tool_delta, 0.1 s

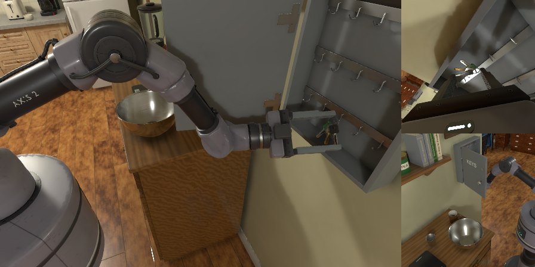R 298 355 436, 99 -12 -6, -3 -63 78, 69. Camera 1544, -2 63 78, 100 3 0

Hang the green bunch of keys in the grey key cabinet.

R506499502500500500494
